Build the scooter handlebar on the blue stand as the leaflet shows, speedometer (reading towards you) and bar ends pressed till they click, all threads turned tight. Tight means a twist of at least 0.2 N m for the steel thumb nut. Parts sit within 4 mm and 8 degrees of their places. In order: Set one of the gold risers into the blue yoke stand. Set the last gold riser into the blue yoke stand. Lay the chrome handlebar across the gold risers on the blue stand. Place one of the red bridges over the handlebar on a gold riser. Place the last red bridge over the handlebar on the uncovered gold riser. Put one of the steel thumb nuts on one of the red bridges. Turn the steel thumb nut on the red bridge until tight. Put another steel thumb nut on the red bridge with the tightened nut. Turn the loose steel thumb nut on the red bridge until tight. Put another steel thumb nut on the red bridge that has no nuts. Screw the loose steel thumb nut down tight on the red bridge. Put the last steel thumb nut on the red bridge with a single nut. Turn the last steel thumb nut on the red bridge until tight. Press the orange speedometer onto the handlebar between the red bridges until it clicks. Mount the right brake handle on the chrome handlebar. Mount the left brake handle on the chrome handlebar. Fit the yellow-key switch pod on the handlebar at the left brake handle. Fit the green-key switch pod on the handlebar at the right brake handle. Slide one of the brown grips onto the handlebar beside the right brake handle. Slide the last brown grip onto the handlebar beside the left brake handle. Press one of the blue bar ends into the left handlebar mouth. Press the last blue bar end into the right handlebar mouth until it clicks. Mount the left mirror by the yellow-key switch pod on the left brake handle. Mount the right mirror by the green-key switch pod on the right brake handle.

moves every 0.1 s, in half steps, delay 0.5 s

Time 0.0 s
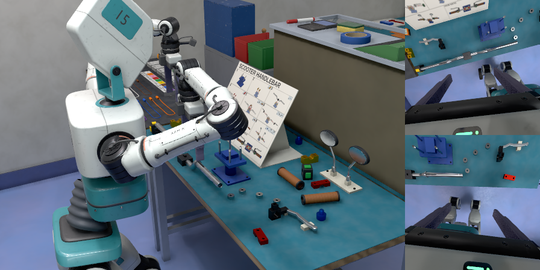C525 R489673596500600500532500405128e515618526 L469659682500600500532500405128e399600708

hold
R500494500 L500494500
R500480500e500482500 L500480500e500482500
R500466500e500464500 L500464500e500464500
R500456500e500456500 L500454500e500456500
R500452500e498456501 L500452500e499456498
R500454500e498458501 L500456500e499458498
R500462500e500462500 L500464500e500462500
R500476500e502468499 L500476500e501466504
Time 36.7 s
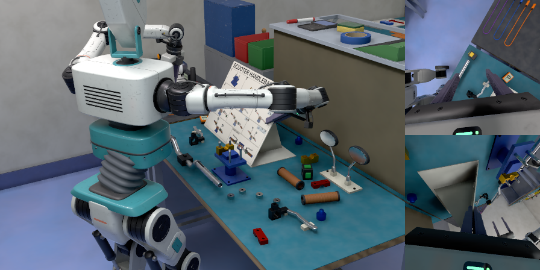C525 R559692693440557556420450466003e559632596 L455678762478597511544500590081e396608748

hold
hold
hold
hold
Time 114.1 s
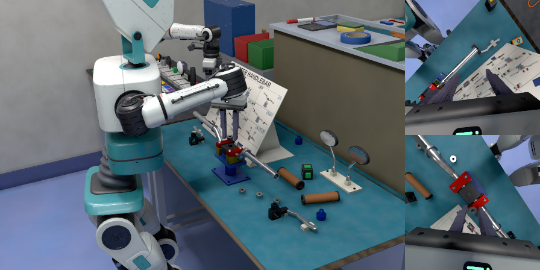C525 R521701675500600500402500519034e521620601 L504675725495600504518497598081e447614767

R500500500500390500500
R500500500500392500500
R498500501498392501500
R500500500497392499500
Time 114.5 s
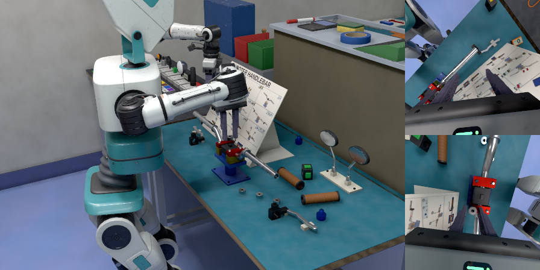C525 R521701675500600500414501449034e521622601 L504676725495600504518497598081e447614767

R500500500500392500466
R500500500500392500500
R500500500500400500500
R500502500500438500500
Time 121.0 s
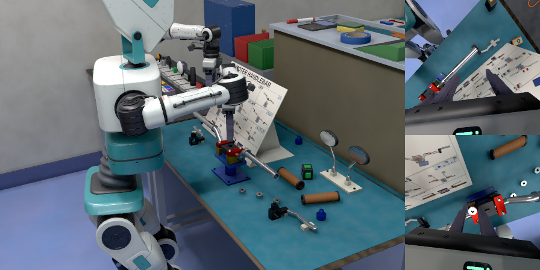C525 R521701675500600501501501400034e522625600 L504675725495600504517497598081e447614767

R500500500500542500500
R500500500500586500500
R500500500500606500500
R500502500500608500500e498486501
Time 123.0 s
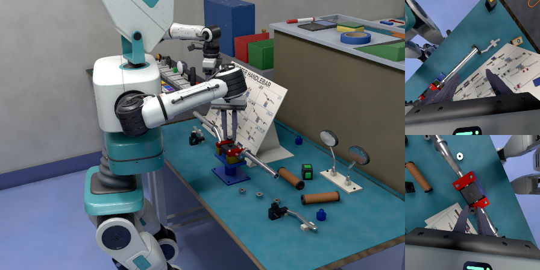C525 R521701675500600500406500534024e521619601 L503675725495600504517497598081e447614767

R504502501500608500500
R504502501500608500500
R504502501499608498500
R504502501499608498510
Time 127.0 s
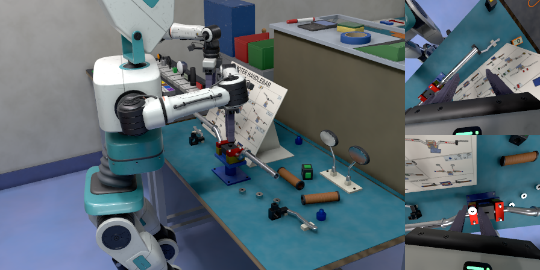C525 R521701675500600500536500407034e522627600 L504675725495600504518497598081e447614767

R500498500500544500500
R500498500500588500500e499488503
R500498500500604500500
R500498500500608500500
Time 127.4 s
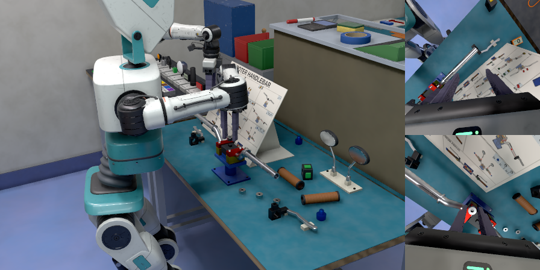C525 R521702675500600500586500450025e522628600 L504675725495600504518497598081e447614767

R500498500500608500500
R500498500500608500500
R501498502500608500500
R501498502498610501500
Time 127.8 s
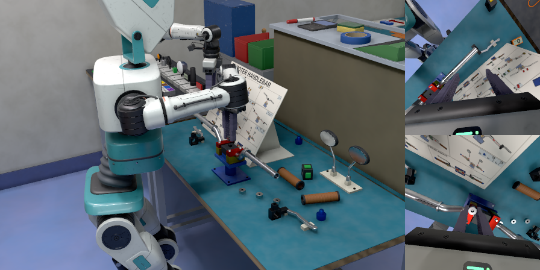C525 R521702675499600500559500420024e522628600 L504675725495600504518497598081e447614767

R501498502498610501500
R501498502500610500500e497482503
R501498502500610500500
R500498500500610500500
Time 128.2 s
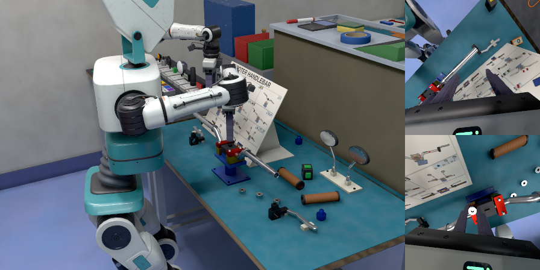C525 R521702675500600500472500404024e522626600 L504675725495600504518497598081e447614767

R502498499500612500500
R502498499499612498500
R500498500499612498500
R500500500500612500500
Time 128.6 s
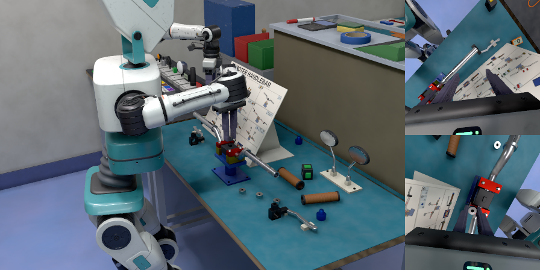C525 R521702675499600500410499455024e521623601 L504675725495600504517497598081e447614767

R500500500500612500500
R500500500500612500500
R500500500500610500500
R500500500500612500500e492476507
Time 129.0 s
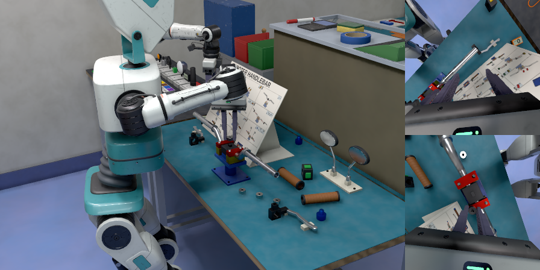C525 R521701675500600500404500526024e521621601 L504675725495600504518497598081e447614767

R498500501498610501500
R498500501498610501500
R501500502500612500500
R501500502500610500500
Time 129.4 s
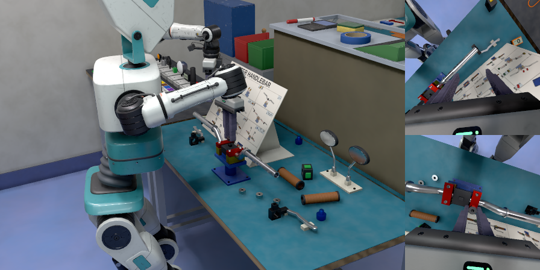C525 R521701675500600500464500593024e520618602 L504675725495600504518497598081e447614767

R501500502500612500500
R501498502500604500500
R500498500500566500500
R502498499
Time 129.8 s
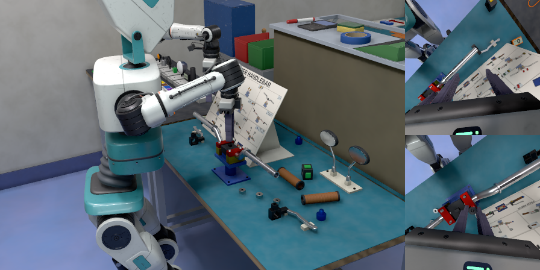C525 R521701675500600500535500594024e519614603 L504675725495600504517497598081e447614767

hold
hold
R502498499499512498500
R504498499499518498500
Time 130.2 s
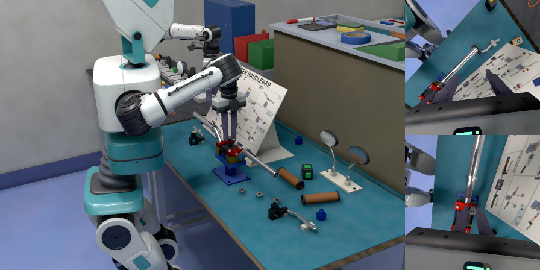C525 R521701675499600500591501542024e517610604 L504676725495600504517497598081e447614767

R504498499499512498500
hold
hold
R504498501502510499500
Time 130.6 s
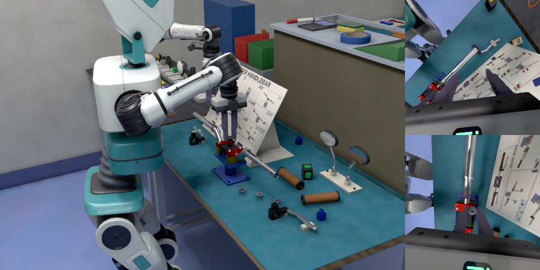C525 R521701675499600500592501540024e517610604 L504675725495600504518497598081e447614767

R504498501502518499500
hold
R505498503499504498500
hold
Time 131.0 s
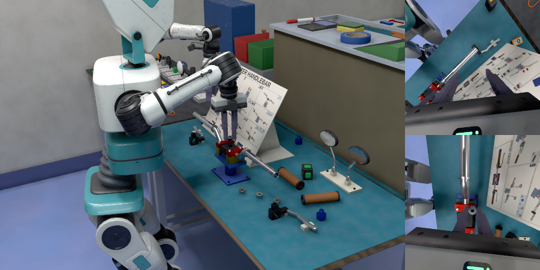C525 R521701675500600500594500533024e516609605 L503675725495600504518497598081e447614767

hold
R500500500500500500500
hold
hold
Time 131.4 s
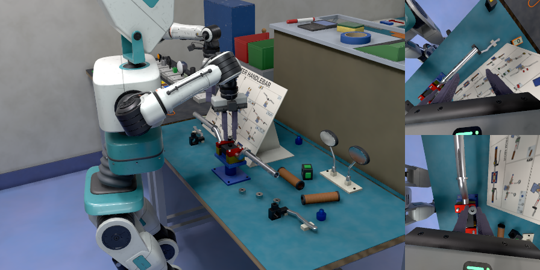C525 R521701675500600500597500526023e516609604 L503675725495600504518497598081e447614767

hold
R500500500500500500515
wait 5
R501492502
R503472501502500499500
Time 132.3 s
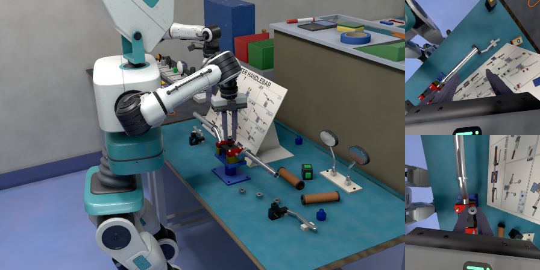C525 R521701675500600500597500525034e516608605 L504675725495600504517497598081e447614767

R506456498501494497505
R513452487499478498500
R518462479497458499500
R525486473496444499500
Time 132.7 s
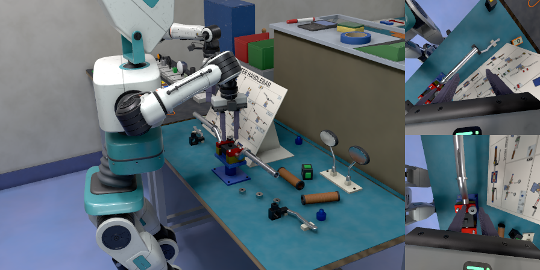C525 R521701675500600499597500525038e516608605 L504675725495600504518497598081e447614767

R528504470496436499500
R530512469497434497500
R529512472497432497500
R529510474497432497500
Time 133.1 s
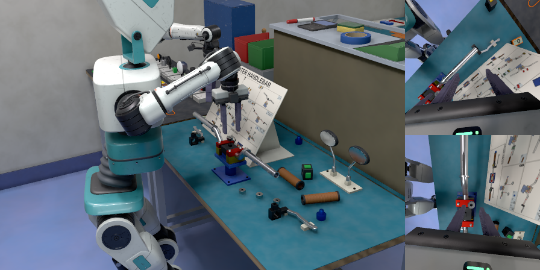C525 R524691673501600500591499541043e516604601 L503675725495600504518497598081e447614767

R529512474499434496500
R528512476499434496500
R526510477499432496500
R526510477499432496500
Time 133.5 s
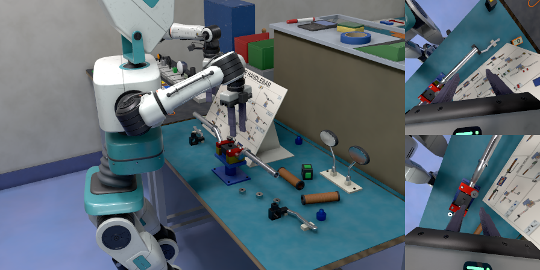C525 R530693666503600498560499580043e519607595 L504675725495600504518497598081e447614767

R526510477499434496500
R526512477501434496500
R524512477501432496500
R524510477501432496500
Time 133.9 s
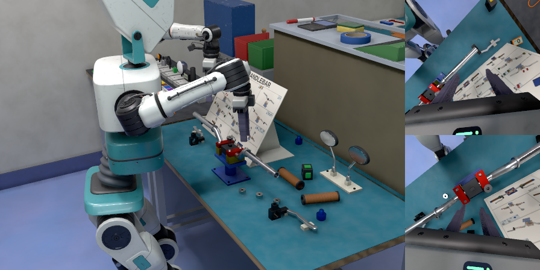C525 R536695661507600500512499599043e522611588 L504675725495600504517497598081e447614767

R523510475501434496500
R523510475501434497500
R522508476503432497500e502514461 L502500493500498500462
R522510476503432497500e500512462 L506500475499496498500
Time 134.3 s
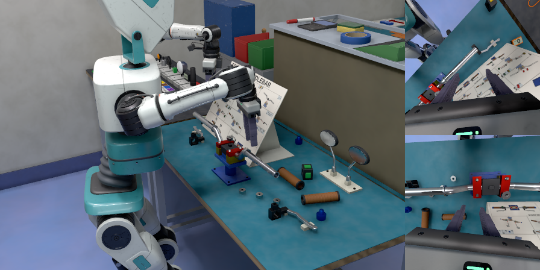C525 R542698655509600504462500592043e524614580 L504675725495600504517497598081e447614767

R519510475502432499500 L509504451499494496500
R519510475502434499500 L516510427498490494500
R518510473504434499500 L519514412497486492500
R518508473504432499500 L519520405499486492500
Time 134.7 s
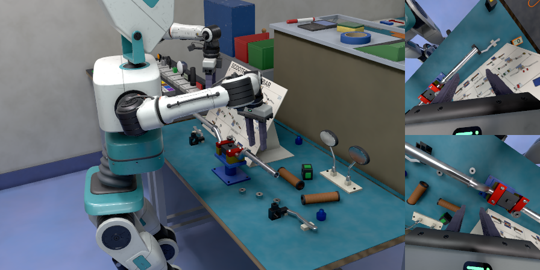C525 R547700651508599509425500566043e524617574 L504675725495600504517497598081e447614767

R516508472502432499500 L519524403500486494500e566474457
R516510472502432499500 L519524403498486494500e567474448
R515510470504432501500 L517524404497488492500e564480445
R513512468503432501500 L514524403497488492500e564484439
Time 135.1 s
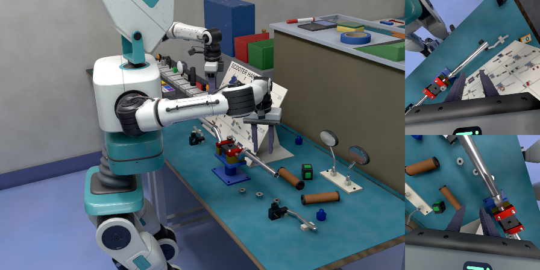C525 R551702645504599514402500521043e525621566 L506677712498600503511497599043e453611764

R515510468503432501500 L514524403497486492500
R512512467503432501500 L514524403497486492500
R511514465503432501500 L512524403497486492500
R511514465501432502500 L510524404499486492500
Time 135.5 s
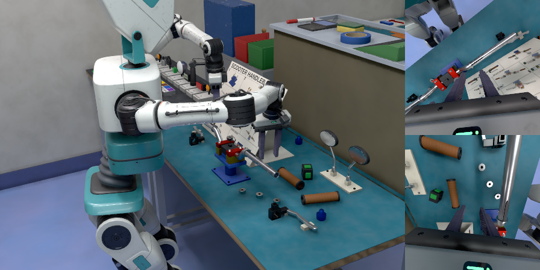C525 R555704638494598517407501463043e524628560 L511683688504600503499497600043e472605751

R511514463501432502500 L510524404499486492500
R508516461501434502500 L510524404499484492500
R508520461501434502500 L508526405499484492500e533500401
R508522460499432503500 L512532408499484490500e525504397
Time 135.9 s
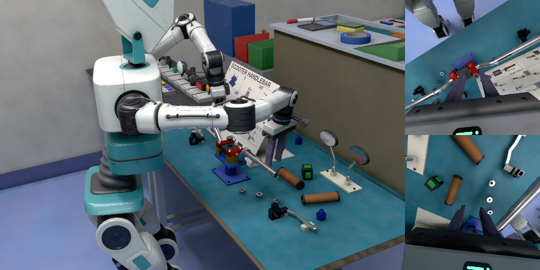C525 R557707631486598514432501426043e525631560 L513688669508600503490497599043e483603738

R505526458499432503500 L516542415501482489500
R503530459499436503500 L522556425501480489500
R502528461499444503500 L530568444501482489500
R501522472498456501500 L536576469501486491500
